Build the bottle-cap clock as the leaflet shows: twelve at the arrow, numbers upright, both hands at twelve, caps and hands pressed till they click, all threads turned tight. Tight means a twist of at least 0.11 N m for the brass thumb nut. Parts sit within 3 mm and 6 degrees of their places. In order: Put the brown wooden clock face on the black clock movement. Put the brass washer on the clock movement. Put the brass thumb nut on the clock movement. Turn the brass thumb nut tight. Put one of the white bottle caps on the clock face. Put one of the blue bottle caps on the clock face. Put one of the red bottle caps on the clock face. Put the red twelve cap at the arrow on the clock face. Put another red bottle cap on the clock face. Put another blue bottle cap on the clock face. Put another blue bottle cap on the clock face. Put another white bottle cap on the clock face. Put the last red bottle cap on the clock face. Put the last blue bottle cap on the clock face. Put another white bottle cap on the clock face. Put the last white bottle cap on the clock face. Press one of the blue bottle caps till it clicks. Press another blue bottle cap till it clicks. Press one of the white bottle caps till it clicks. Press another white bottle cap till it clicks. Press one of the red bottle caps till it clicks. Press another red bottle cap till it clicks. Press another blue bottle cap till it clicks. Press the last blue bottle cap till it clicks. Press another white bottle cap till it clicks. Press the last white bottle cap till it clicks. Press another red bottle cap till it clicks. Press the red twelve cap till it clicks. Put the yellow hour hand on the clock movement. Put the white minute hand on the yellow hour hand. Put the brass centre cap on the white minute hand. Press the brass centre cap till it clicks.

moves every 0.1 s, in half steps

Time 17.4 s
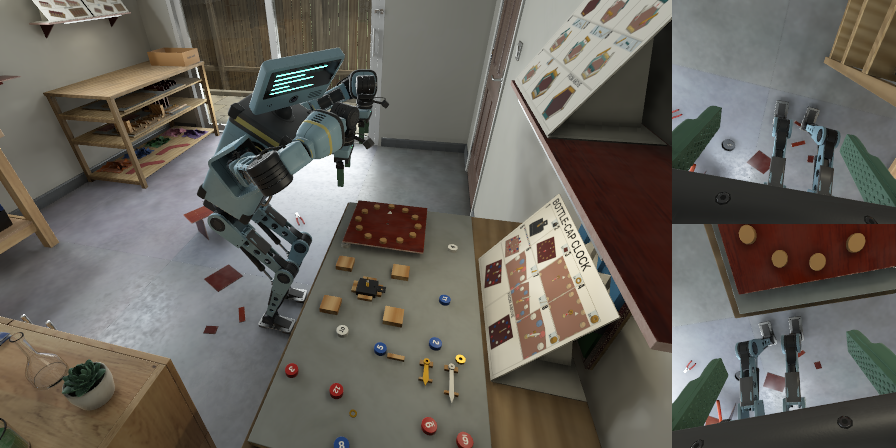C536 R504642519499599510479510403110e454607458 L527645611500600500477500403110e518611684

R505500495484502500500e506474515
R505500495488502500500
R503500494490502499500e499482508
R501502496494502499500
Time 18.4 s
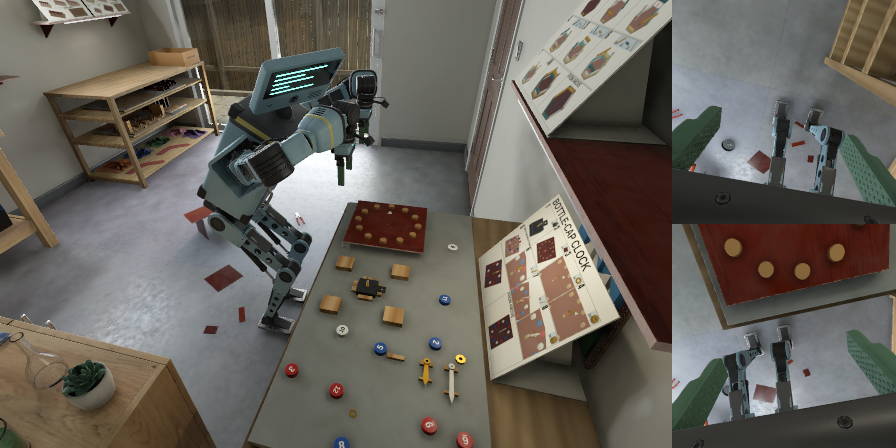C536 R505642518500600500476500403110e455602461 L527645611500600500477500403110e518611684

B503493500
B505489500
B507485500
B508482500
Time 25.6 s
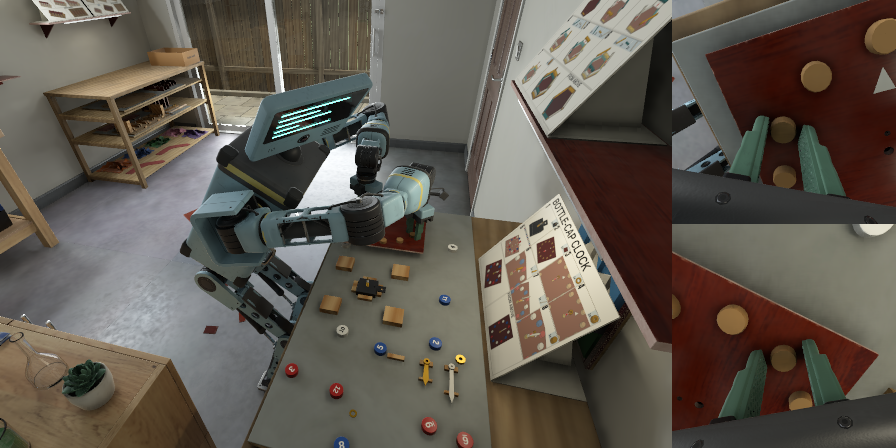C536 R560677480500600500543500410027e513619419 L523677515500600500572500430023e536617591

hold
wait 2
R500498500 L500498500
R500482498 L498482498
R495466491500504500500 L499466494500502500500
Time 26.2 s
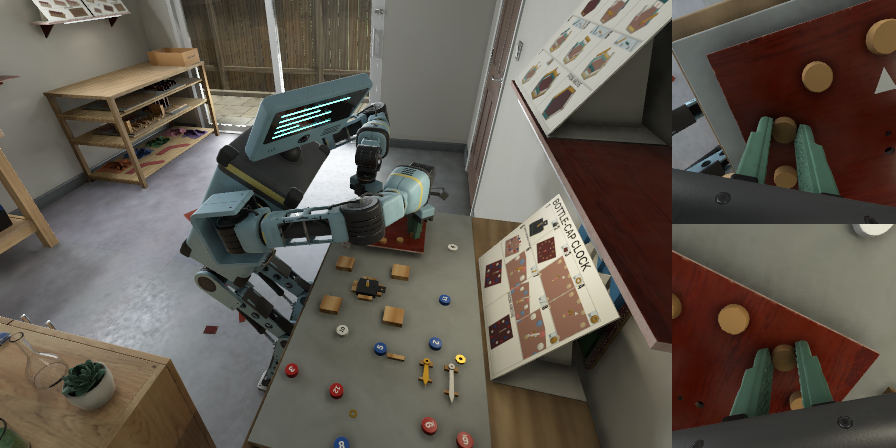C536 R560676480500600500543500410023e513618419 L523675515500600500572500430022e536616591

R481464463500516500500e483472459 L500464482500516500500
R466474435500530500500e473470430 L504472468500528500500
R457480418502536500500e464474410 L508480457500534500500
R451484413500536500500 L508484453500536498500
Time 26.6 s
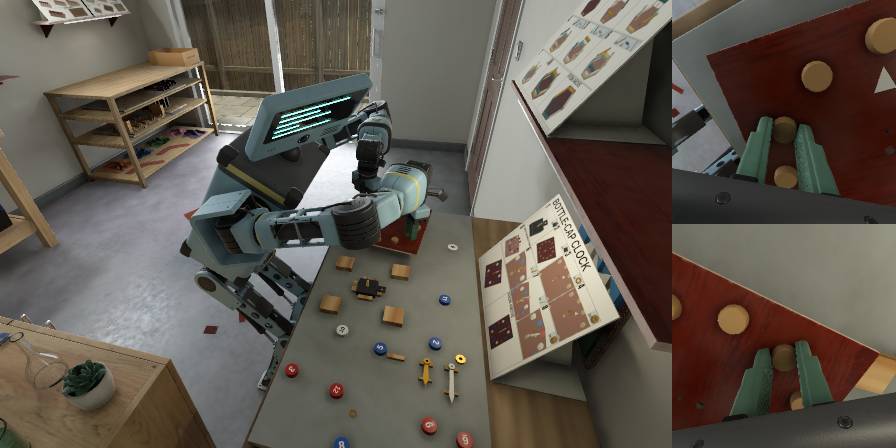C536 R554670468501600500526500403023e508612406 L523669509499600500558501418022e538613584

R449486416500536502500 L509486451498536498500
R448490420500536502500 L511490451498536500500e511492451
R449492427500536502500 L512492453500536500500
R450494433500536502500 L514494455500536500500
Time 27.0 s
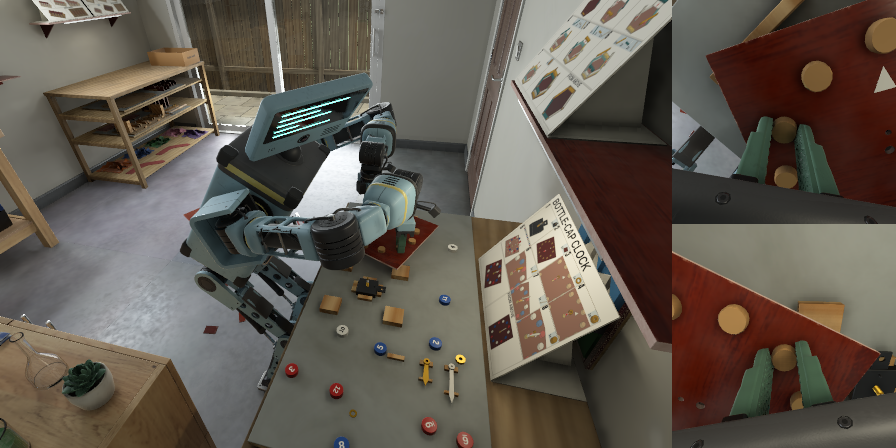C536 R543668450501600500498500400023e498610388 L526667499500600500532500405022e541612574

R450496439500536502500e449490443 L516498454500536500500
R449496441500536500500 L518498452498536500500
R449498443500536500500 L517498450498536500500
R449500445500536502500 L517500448500534498500
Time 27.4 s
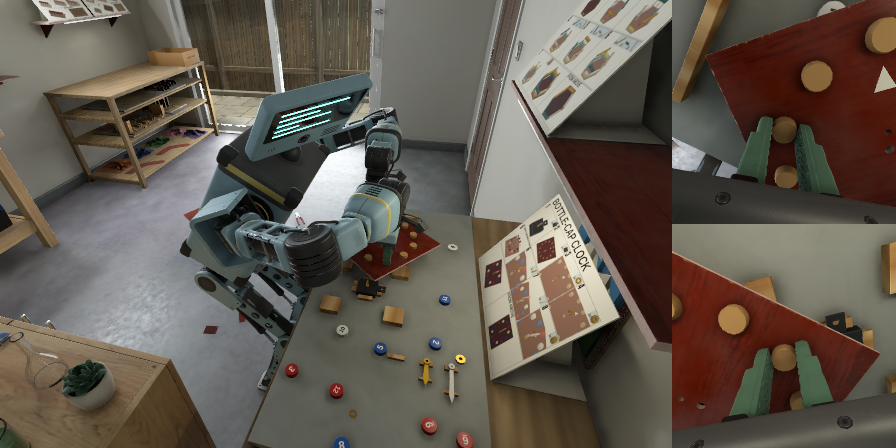C536 R532667437501600500470500405023e486609375 L529666488499600500504500400022e543614564

R449500447502536502500 L518500444500536498500
R448498451502536500500e439502456 L518500442498536500500
R448498453500536500500e439498462 L518500440498536500500
R449500457500536500500 L516500440498536500500
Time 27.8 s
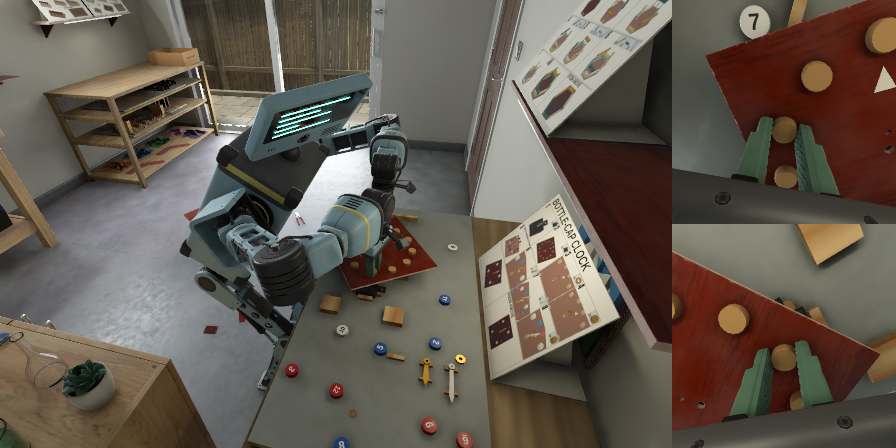C536 R521668426501600500444500417023e473609366 L533667476500600500476500403022e543616552

R451500459500536502500 L515500435500536500500
R453500459500536502500e444524466 L515500431500536498500e492500436
R453500461502536500500e446534469 L513500429498534498500e486500436
R454500464500536500500 L511500429498534500500e485504433
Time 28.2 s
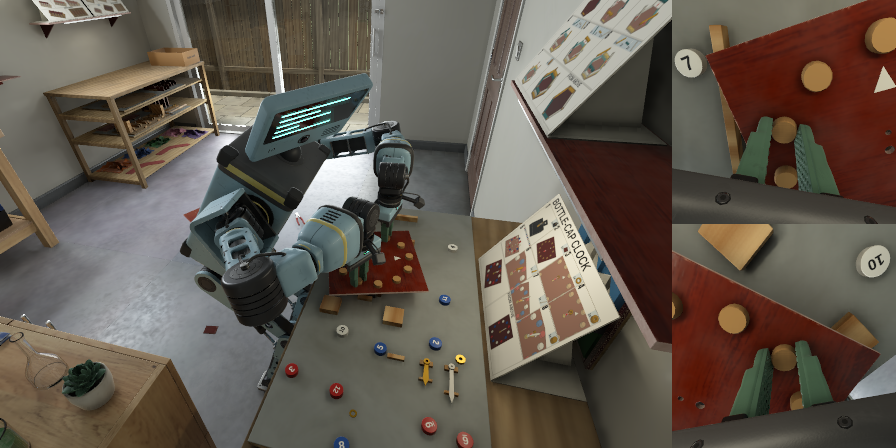C536 R510668417500600500423500436023e460614358 L536667462500600501450501413022e541617538

R458500468500534500500 L510500429498534500500
R462502469500530500500 L507504432498530500500
R472504470502520500500 L502506442498520500500
R481506473502512500500 L498506457498510498500
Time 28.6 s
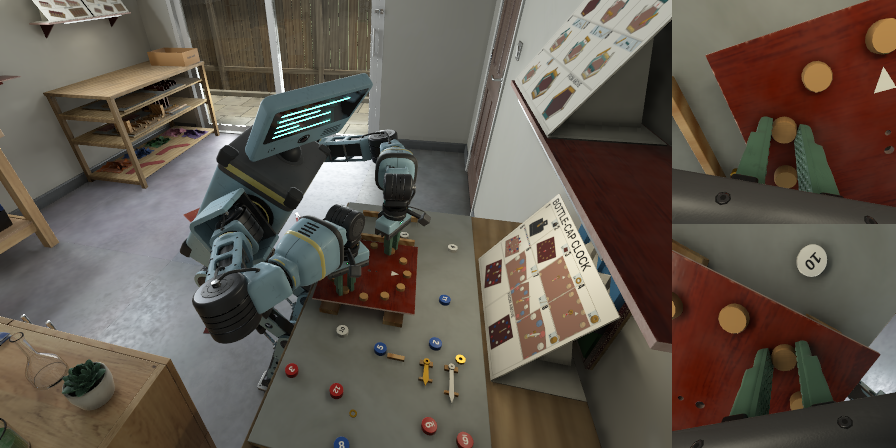C536 R502669409500600500411500455023e449619354 L538668447499600501432500427022e537619524

R490504487 L499504476498504498500
hold
R502500502
hold
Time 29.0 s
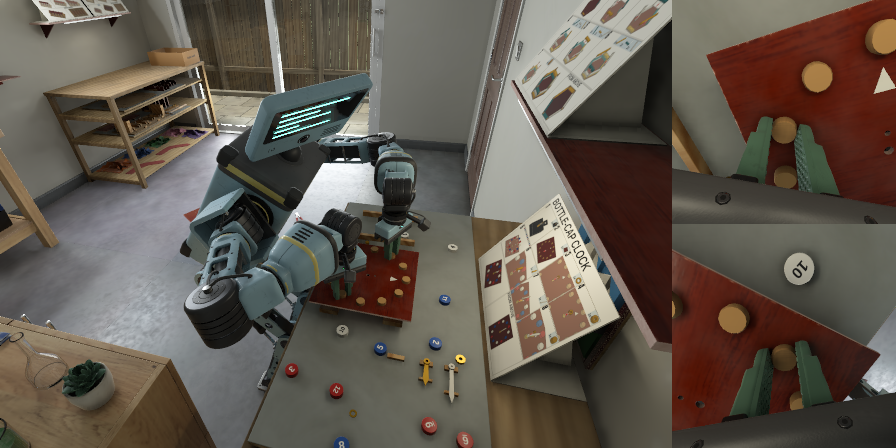C536 R501669408500600500409500458023e446621353 L537668445500600500430500429022e536620521

hold
L500500500
R502502502 L500502502
R502510502 L500508502
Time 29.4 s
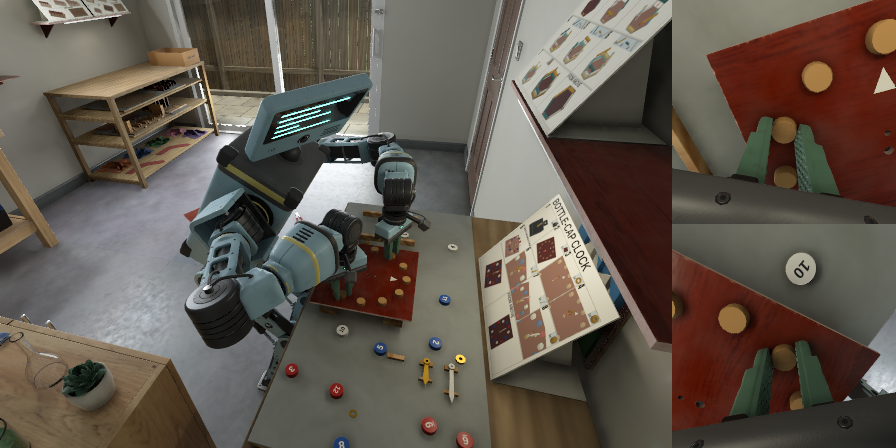C536 R501670408500600500410500457023e446621353 L538669445500600500430500428022e536620521

R500516500 L500516502
R498522500 L498522500
R500522500 L500522500
R500514502 L500514500
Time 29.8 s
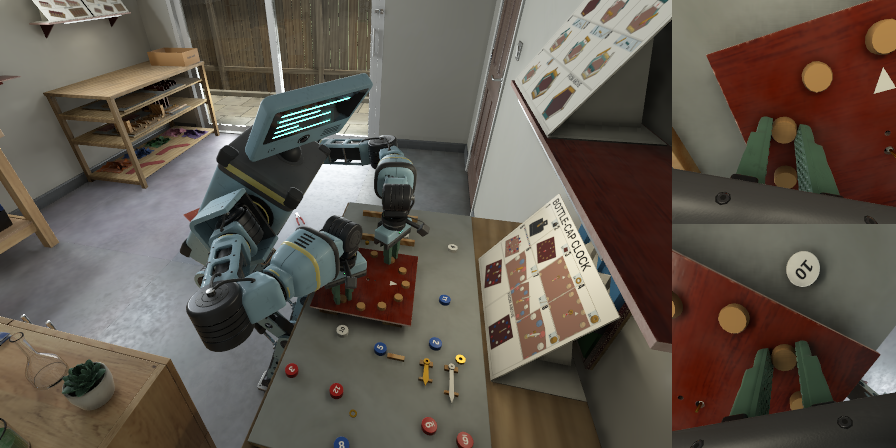C536 R501674408500600500410500457023e447622353 L537673445500600500430500428022e537622522

hold
R500500500 L500500500
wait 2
R498500498 L500500498
L501500496
